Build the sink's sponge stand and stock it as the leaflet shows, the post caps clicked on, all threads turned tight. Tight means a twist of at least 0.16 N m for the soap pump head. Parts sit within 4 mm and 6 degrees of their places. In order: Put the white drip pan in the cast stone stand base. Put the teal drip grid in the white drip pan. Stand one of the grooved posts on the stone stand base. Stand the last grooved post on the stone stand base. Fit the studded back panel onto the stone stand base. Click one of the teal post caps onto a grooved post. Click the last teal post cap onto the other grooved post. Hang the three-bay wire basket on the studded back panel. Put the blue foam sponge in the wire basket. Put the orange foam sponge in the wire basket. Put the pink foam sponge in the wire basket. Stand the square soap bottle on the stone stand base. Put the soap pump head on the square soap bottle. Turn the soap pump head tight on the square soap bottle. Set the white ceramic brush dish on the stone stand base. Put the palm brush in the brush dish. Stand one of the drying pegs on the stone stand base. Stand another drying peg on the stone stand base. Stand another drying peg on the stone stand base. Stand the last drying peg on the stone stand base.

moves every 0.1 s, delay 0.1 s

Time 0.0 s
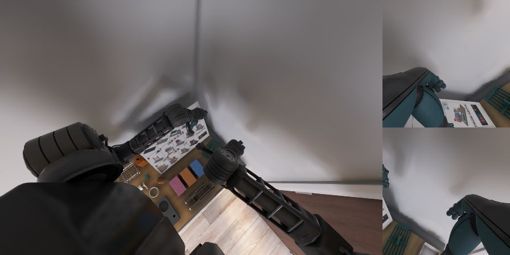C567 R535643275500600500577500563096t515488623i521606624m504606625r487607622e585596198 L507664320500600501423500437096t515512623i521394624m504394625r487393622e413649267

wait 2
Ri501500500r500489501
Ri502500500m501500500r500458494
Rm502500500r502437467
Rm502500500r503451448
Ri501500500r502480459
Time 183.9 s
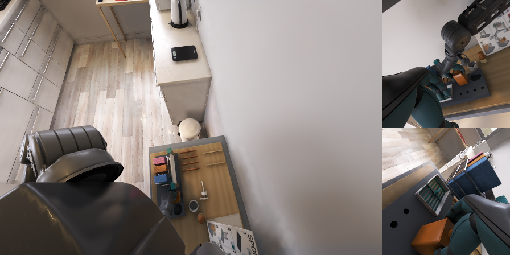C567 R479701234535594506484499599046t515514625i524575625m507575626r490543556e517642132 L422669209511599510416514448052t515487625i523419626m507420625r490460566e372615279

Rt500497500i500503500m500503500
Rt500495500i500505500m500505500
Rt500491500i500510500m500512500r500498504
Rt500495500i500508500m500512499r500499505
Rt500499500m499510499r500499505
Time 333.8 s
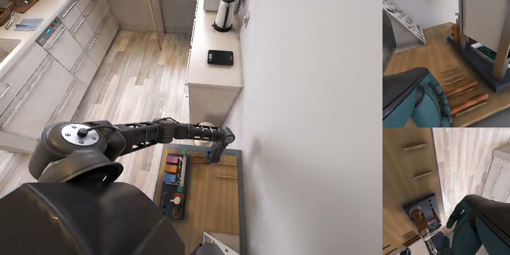C567 R463658170560525576433568530009t518530607i518564608m507544574r490540566e526599091 L525711284468594509510494599000t518462605i519448606m506456566r490458558e465632299

L500491500502498492500
Lt500497501
Lt500500499
Lt500498498i500503498m500500499r500500499
R503500499500499498500 L501500500m500500498r500500498
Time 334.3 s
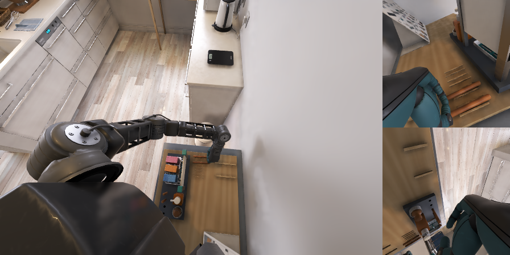C567 R463658170560525576433568530009t518530607i518564608m507544574r490540566e526599091 L525707284480597511505490599000t517461607i519448608m506456574r490459566e456633303

R512500494498495493500 L502499499498501502500t500501499i500498499m500500499r500500499
R520500491497492488500 L503499498496502504500t500506501i499491500m500500501r500500501
R523499489497492487500 L504499498495502505500t500509501i498488501
R518499491497494490500 L503499498496502504500
R510500495498497494500 Lr500500501
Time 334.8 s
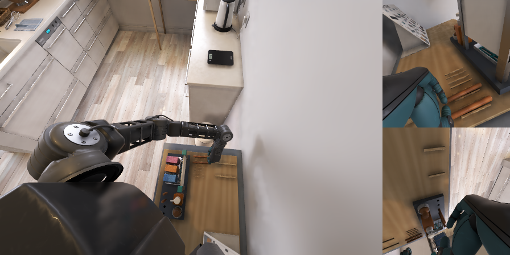C567 R470657167556519581441578522009t518530607i518564608m507544574r490540566e532596090 L526707284476597507508495600002t517466606i518441608m506456574r490460565e460633302

R503500499500499498500
hold
hold
hold
L498513502501499500500
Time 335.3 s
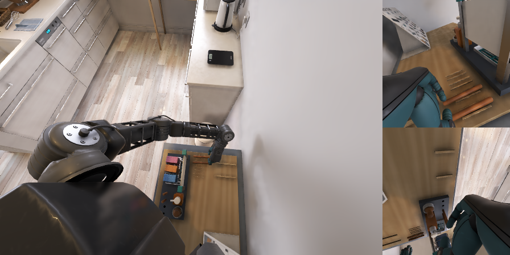C567 R472657166554518582444581519009t518530607i518564608m507544574r490540566e534594090 L527707283474596506509497600008t517470607i518437608m506456574r490460566e461632301

L496525504
L496529503
L499524501
L500514500
L500505500
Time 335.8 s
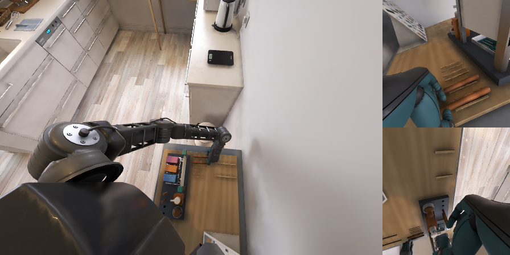C567 R472657166554518582444581519009t518530607i518564608m507544574r490540566e534594090 L525717284474596506508496600008t517470607i518437608m506456574r490460566e464633298

Li500499500
hold
Li500498500
hold
hold
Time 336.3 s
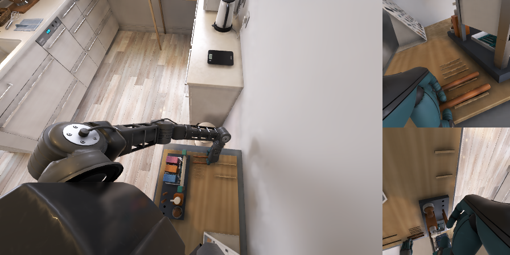C567 R472657166554518582444581519009t518530607i518564608m507544574r490540566e534594090 L526718285474596506508496600008t517470607i518438607m506456574r490460566e465633298

R500500499 Li499498501
hold
Li499497502
Lt500496500i500502501
Lt500495500i500505500
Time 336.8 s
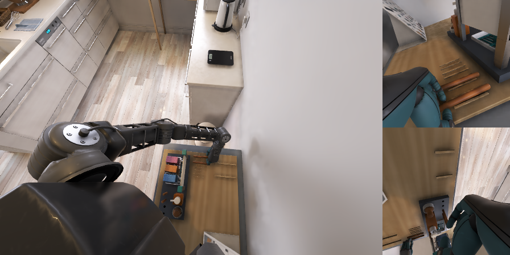C567 R472657166554518582444581519009t518530607i518564608m507544574r490540566e534594090 L525718285474596506508496600008t517470607i518436608m506456574r490460566e465633297

Li501506500
L500499500i501506500
Li501505500
hold
L500501500t500500498i500502498r500500499
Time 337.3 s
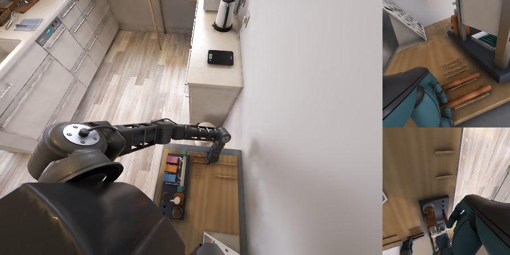C567 R472657166554518582444581519009t518530607i518564608m507544574r490540566e534594090 L525718284474596506508496600001t517465607i519443609m506456574r490460566e465633298

Lt501498497i501504496m500500497r500500497
L500502501
Lt501496498i501505498m500500497r500500497
Lm500500497r500500497
L500501500m500500497
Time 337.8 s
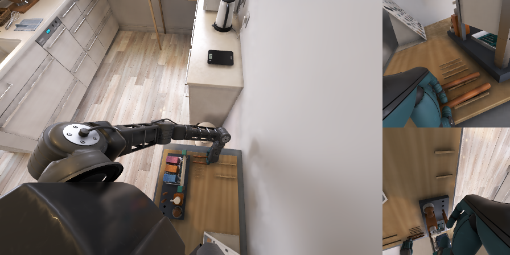C567 R472657166554518582444581519009t518530607i518564608m507544574r490540566e534594090 L525719284474596506508496600001t518466606i519443608m506456571r490459563e465633297

Lm500500497r500500497
Lt500496499m500500497
L500501501m500500497r500499497
hold
Lm500500497r500499498
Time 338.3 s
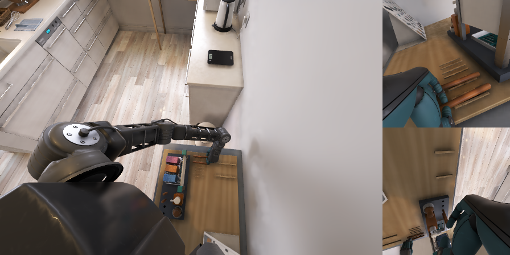C567 R472657166554518582444581519009t518530607i518564608m507544574r490540566e534594090 L526719284474596506508496600000t518465606i519444608m506456566r490459559e465633297

hold
hold
L500498500m500499499r500499499
L500496501
L500493501
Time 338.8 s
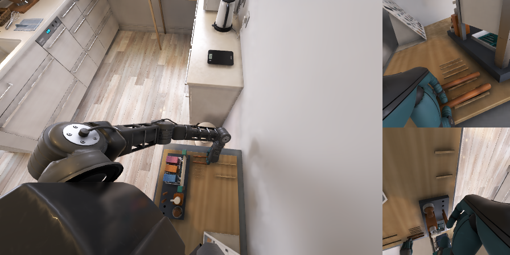C567 R472657166554518582444581519009t518530607i518564608m507544574r490540566e534594090 L526719284474596506508496600000t518465606i519444608m506456563r490458556e465633297

L500492500
L499495499
L500498499
hold
hold
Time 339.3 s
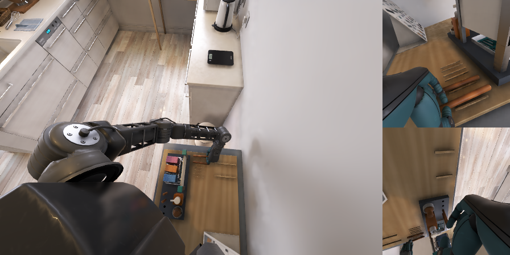C567 R472657166554518582444581519009t518530607i518564608m507544574r490540566e534594090 L525716284474596506508496600001t518465606i519444608m506455562r490457556e464633299

L500487500501499499500
L500475500501498496500
L500472502503497488500
L500475502505495481500
L499475502508493476500
